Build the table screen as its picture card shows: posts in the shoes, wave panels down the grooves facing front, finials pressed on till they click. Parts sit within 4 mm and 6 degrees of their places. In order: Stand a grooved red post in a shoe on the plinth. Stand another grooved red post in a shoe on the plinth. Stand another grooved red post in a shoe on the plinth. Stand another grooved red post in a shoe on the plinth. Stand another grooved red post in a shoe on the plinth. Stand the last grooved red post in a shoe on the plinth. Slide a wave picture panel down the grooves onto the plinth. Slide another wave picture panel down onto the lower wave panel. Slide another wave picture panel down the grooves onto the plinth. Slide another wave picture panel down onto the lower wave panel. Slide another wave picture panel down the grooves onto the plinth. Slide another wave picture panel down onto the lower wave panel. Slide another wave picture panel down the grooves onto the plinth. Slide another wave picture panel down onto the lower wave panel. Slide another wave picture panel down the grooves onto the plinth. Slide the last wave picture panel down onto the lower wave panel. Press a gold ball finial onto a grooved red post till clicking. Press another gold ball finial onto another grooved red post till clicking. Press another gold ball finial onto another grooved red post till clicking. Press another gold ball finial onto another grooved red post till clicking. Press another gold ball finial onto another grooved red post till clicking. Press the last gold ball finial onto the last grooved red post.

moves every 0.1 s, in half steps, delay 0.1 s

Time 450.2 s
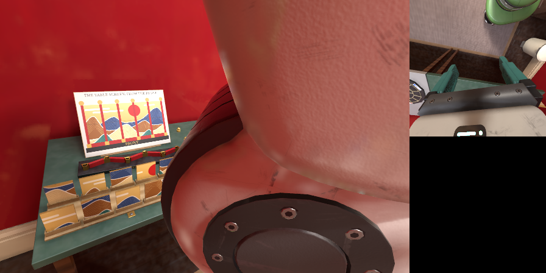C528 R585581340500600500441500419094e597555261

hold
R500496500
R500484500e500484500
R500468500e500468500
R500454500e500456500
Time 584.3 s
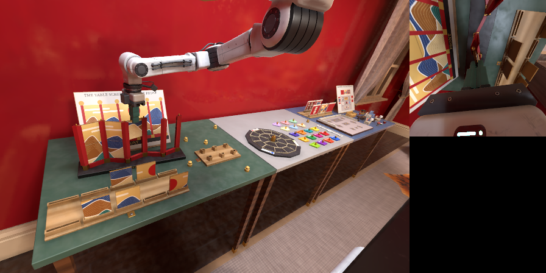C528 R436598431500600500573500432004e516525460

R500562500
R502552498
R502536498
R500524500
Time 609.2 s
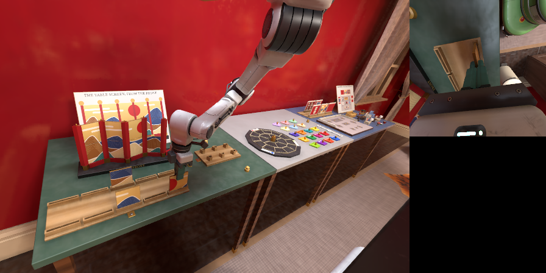C528 R490627388500600500553500415004e546552451

R500492500
R500478500
R498452502
R495424505502502500500
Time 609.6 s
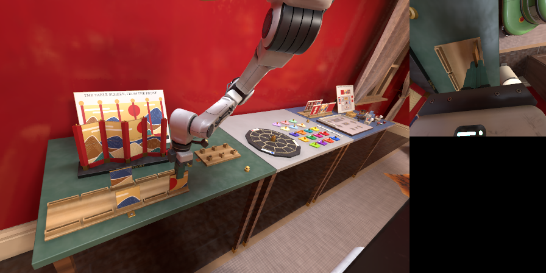C528 R490624388500600499553500415004e546551452

R484406513500504500500e485472521
R469402521500508500500
R453410534500512502500
R439422545498514502500
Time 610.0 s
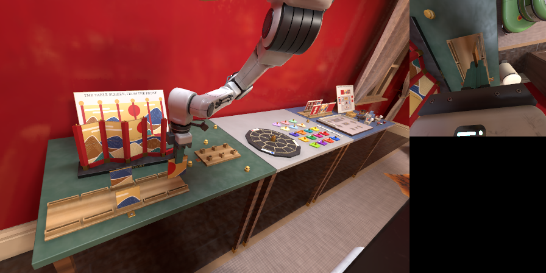C528 R485604391499600500549500413004e542545456

R430434556498516502500
R430440565499518504500
R433442570499518504500
R440442577499518504500e493462521
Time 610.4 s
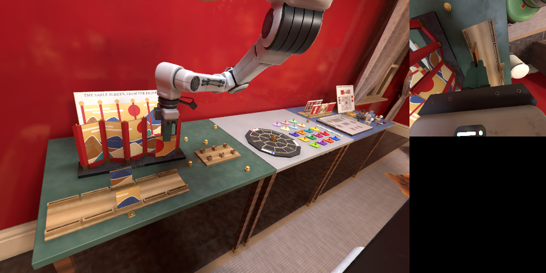C528 R471590404497600499538500408004e539539459

R447442582499520504500e500460522
R456442587499520506500e508462521
R464444589499518506500e512464520
R471444592499518504500
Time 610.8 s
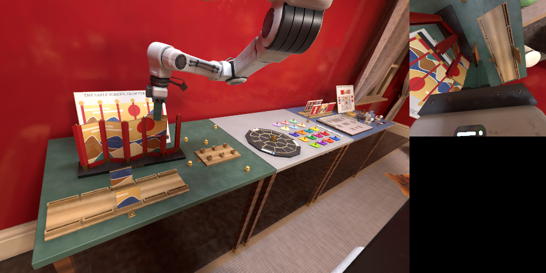C528 R460578421493600498525500403004e540531464

R476450587501518504500
R482458574501514504500
R488476551500510502500
R492496528
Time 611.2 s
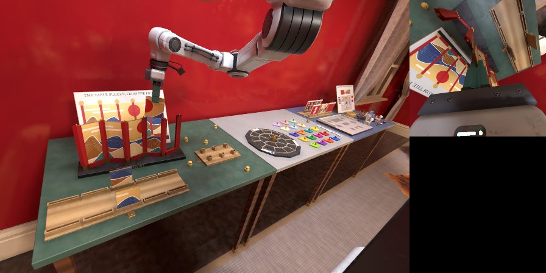C528 R456568438490600499514500401004e542526466

R496508511
hold
R500502500
hold
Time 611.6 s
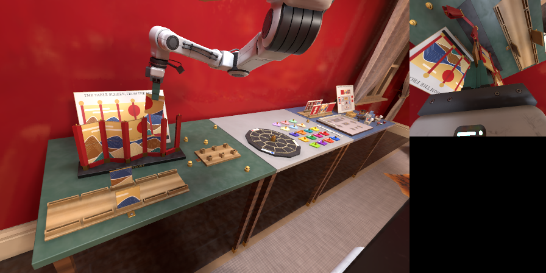C528 R455569441491600499512500401004e542526466

hold
hold
R502510498500500502500
R504518497498500502500
R504518497
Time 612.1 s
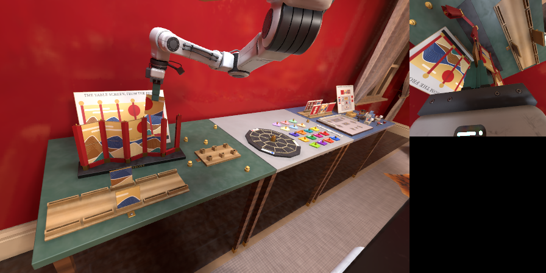C528 R455571441490599498512500401004e543528465

R502514500
R502510500
R504506501
R504504501
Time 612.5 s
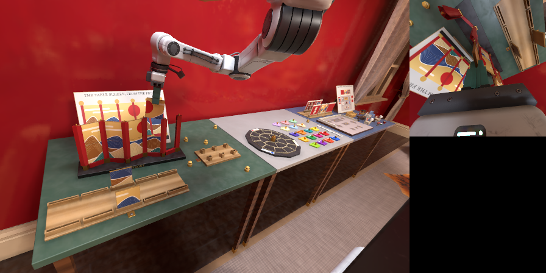C528 R456574441489599498512500401004e544529465

R504506499
R500506498502500498500
R498508498501500496500
R494512499501500492500
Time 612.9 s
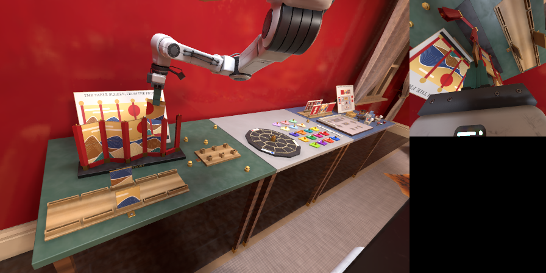C528 R456575440491600499512500401004e543530465

R492518499502500488500e472490501
R492528499502500488500e469494499
R494540499501500492500e479506493
R496548499501500496500
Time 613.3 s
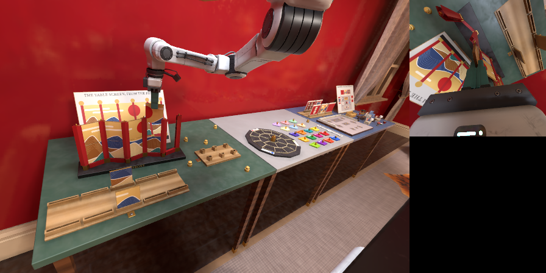C528 R454581440499600499512499401004e538529464

R498552500
R500552500
R500548500
R500536500
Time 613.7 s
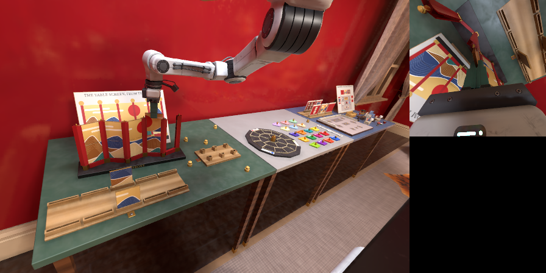C528 R454592440500600500512500401004e538534462

R500526500
R502516500
R502508500
R500502500
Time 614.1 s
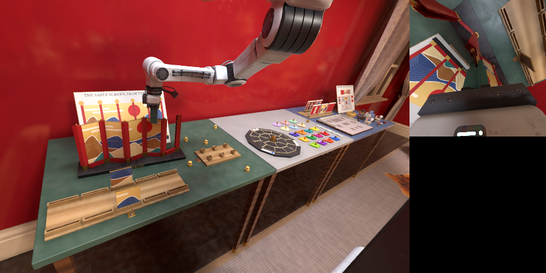C528 R454596440500600500512500401004e538536461

hold
hold
R500502500500500500512
hold
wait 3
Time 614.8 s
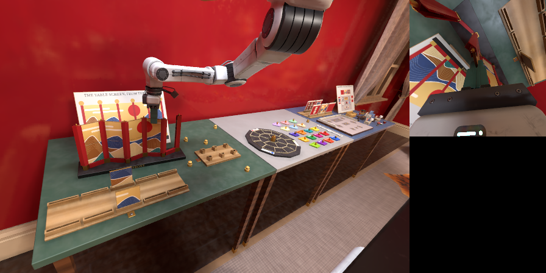C528 R454597440500600500512500401009e538536461

hold
R500496500
R500484500
R500466500
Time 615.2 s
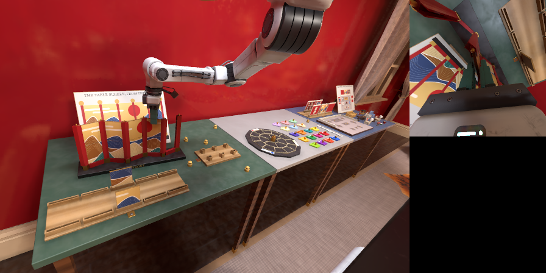C528 R454596440500600500512500401016e538536461

R500438498e495468517
R499414494e491458520
R495410483500496500500e483458517
R488426466498492500504e472452515
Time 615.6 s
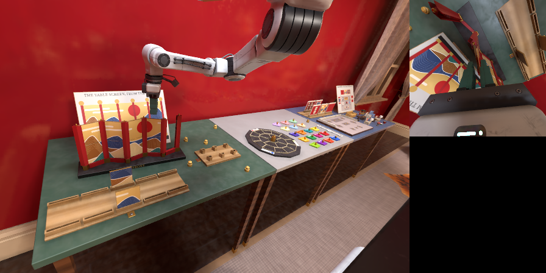C528 R454580439499600500513500401016e536529464

R480468443498488498500e456468503
R476510427500484498500
R474546419500482500500
R474562419500480500500
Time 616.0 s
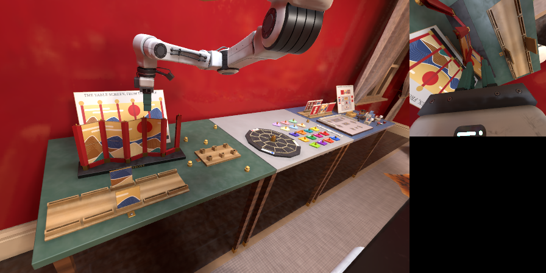C528 R449580425500600500524500403020e526527462

R474570419500480500500
R472572420500482500500
R472574420500482500500e449532460
R474572419500482502500
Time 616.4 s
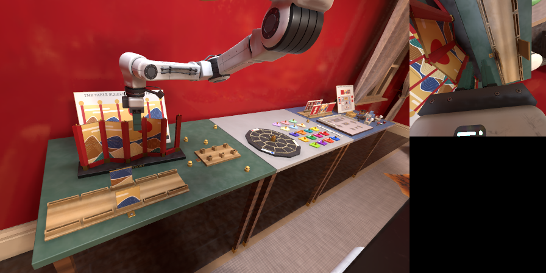C528 R443595408501600500537500407020e515535454

R475572421500482502500
R475572421500482500500
R476570427500484500500
R479566437500486502500
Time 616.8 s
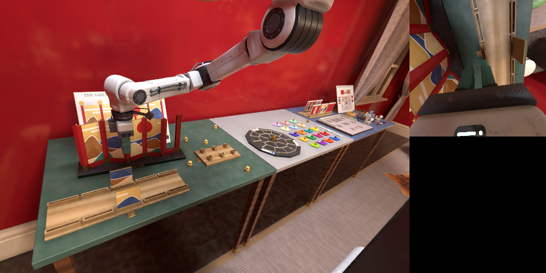C528 R437611391501600500549500413020e505542443

R487560462500492502500e480520467
R495556485500496502500e493516481
R498546498
R500534500
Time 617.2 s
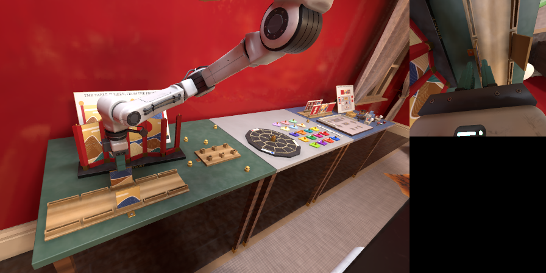C528 R436623386500600501553500415020e502546438

R500518500
hold
hold
hold
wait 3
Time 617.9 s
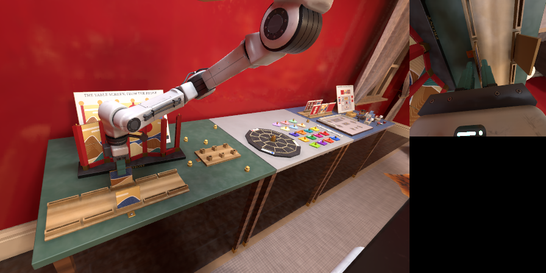C528 R436625386500600500553500415020e502547437

R500500502
hold
hold
hold
R500498500500500500480
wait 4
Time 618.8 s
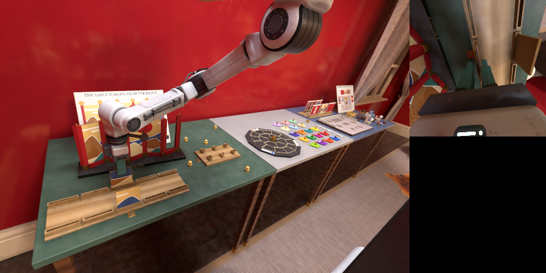C528 R436625386500600500553500415018e502547437

hold
hold
hold
R500492500
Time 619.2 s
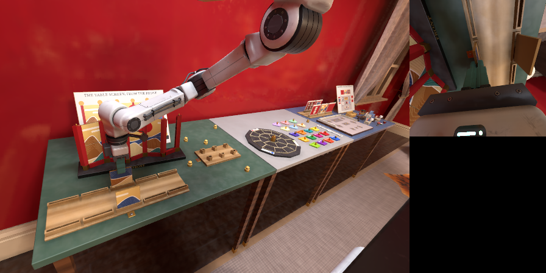C528 R436625386500600500553500415004e502547437

R500478500
R501452504
R505422507
R515406516500498500500e509460539
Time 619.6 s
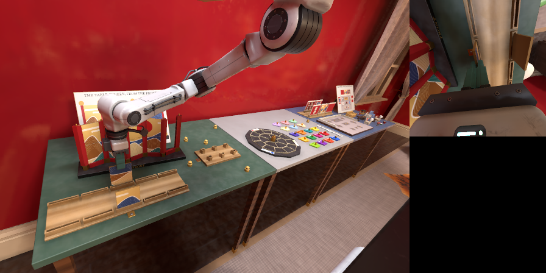C528 R436615387500600500552501415004e503544440

R525402530498496500500e521454551
R539412548498494500500
R553426562498492500500
R561438573498490500500
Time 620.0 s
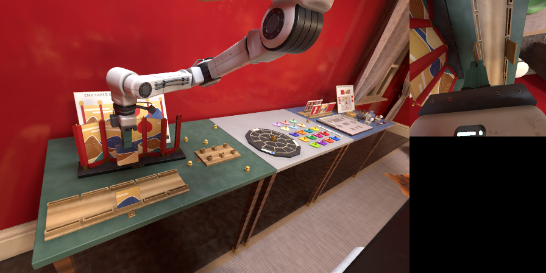C528 R444597396498600499556500417004e511535452

R564446576498490502500e585462561
R566450578498490502500
R566450578498490500500
R564450578496490501500
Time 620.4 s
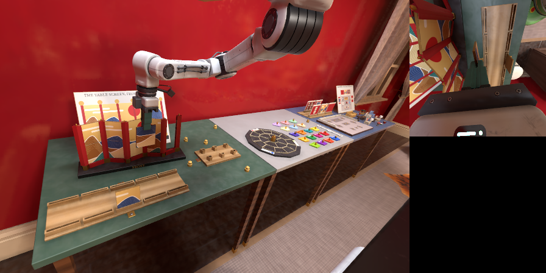C528 R457586413496600498562501421004e530528463

R564450578496490501500
R564450580498490502500
R558450581498490502500e595450521
R547450587498490502500
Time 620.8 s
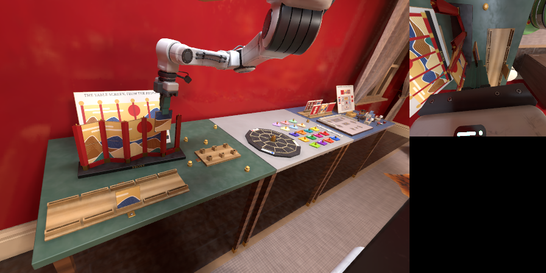C528 R471575430494600495568500426004e552519469

R532450592496490503500
R515458587496492501500
R498468573498492500500
R490486550
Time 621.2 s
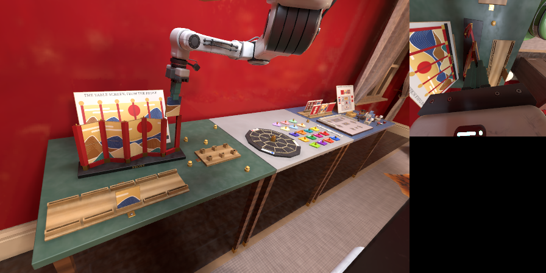C528 R474566448493600493572500431004e562511471

R492504526500498502500
R495512509
R498508502
hold
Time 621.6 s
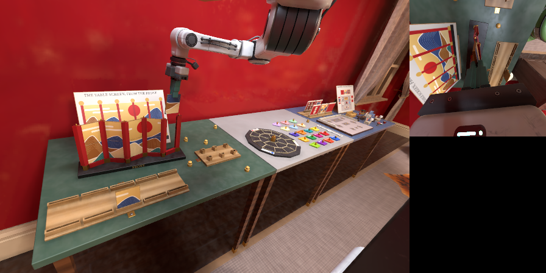C528 R473567451493599493573500432004e562511470

hold
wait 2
R502508498
R502518498500498498500
R502518498
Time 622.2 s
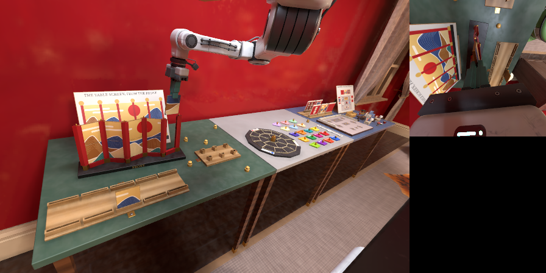C528 R473569451493599492573500432004e562512470

R500514500
R502508500
R502506502
R502506502
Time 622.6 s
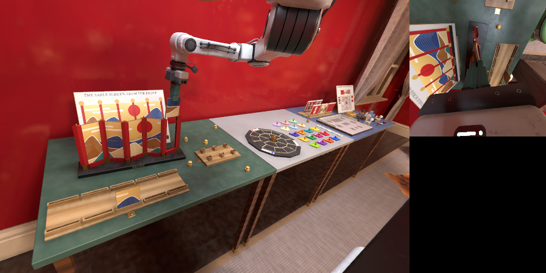C528 R474572451494600493574500432004e562514470

R503506504
R502506502502500500500
R500506498504500497500
R495512495507500495500
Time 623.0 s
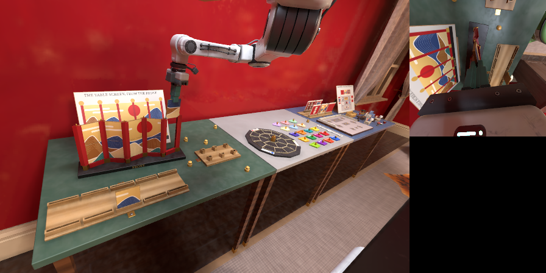C528 R474573451494600494574500432004e562514470

R493518493509502492500
R492530491509500490500e468500503
R495540493507500493500e474506500
R497550496506500497500
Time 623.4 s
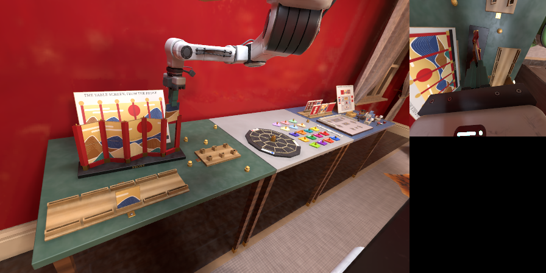C528 R472580450500600499573499432004e556515470

R500558498
R500568500
R500576500500500500500
R500578500
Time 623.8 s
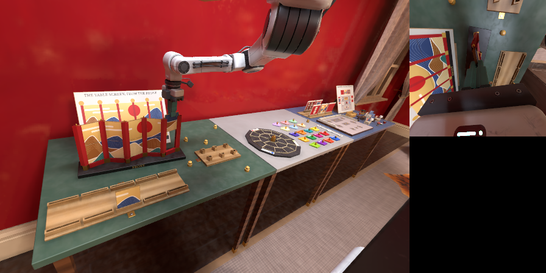C528 R472594450501600500573500432004e555523468

R500572500
R502562500
R502552498
R500536500
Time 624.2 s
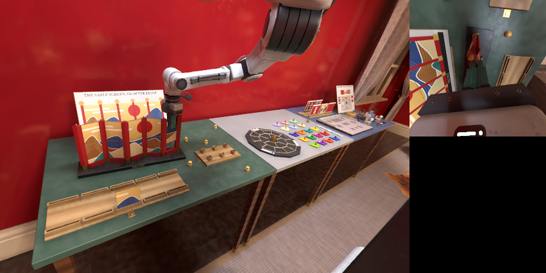C528 R472608450501600500573500432004e555530465

R500524500e495506497
hold
R500502500
hold
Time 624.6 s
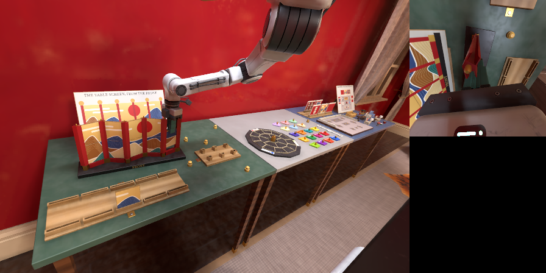C528 R472611450501600501573500432004e554531464

hold
R500500500500500500512
hold
hold
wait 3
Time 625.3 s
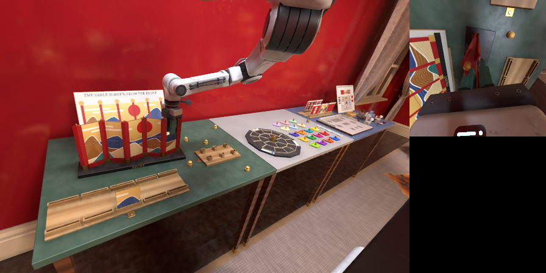C528 R472611450501600501573500432016e554531464

R500496500
R500484500
R500468500
R502440500
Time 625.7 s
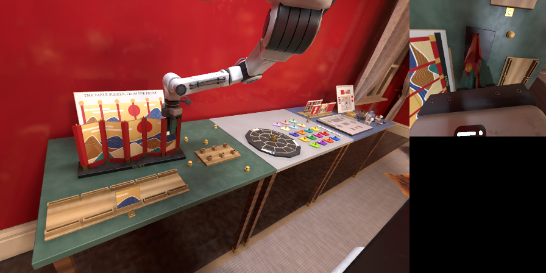C528 R472609450500600501573500432016e554530465

R502414500
R500398500
R497394496e499442520
R496394487e491440520
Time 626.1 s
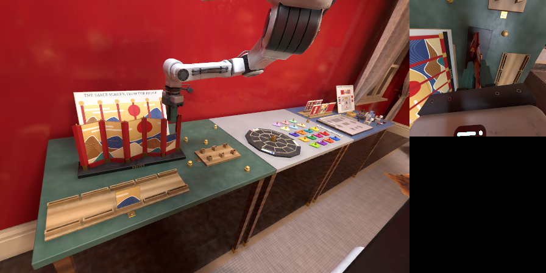C528 R472591450500600501573500432016e556520469

R493402471500502498504e482450515
R487436445500506498500e467474508
R481472424498508500500
R477510411498508500500
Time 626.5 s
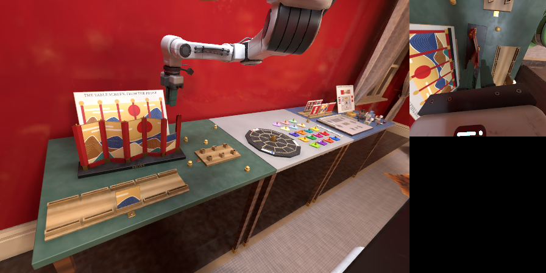C528 R470574441501600501571500430017e549514471

R476536405500508500500
R475550403500508500500
R476552405500508500500
R476552407500508500500
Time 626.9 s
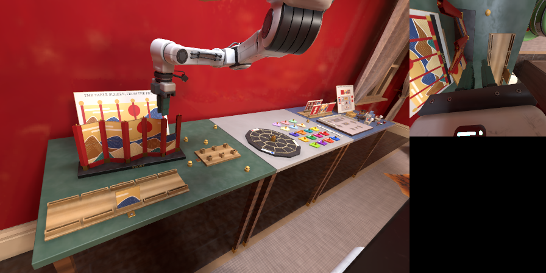C528 R465581422501600500567500426020e536523466

R476554407500508500500
R476554407498508502500
R476552407498508502500
R478552406500508500500e437544450
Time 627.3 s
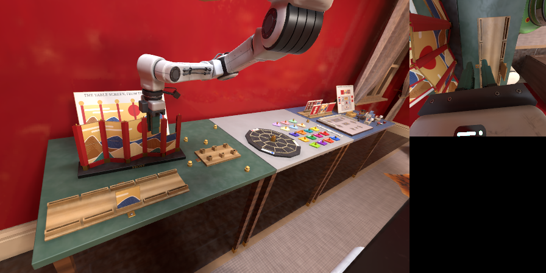C528 R460593402500600500562500422020e522535457

R478552406500508500500e438542446
R476554407500508502500
R476552407500508502500
R476552407498508502500
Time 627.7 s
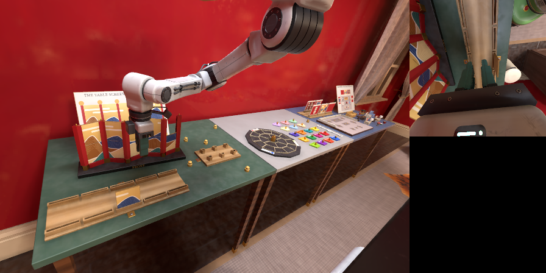C528 R455604382501600500557500418020e509544444

R477552411498508502500
R482552430500506500500
R488550451500504500500
R494550475e494516475
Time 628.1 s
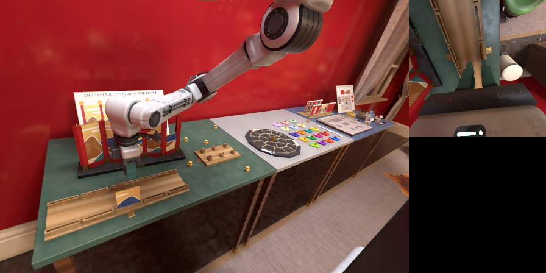C528 R451616365501600500553500415020e502552432

R499550492e502512488
R500542500
R500532500
R500516500
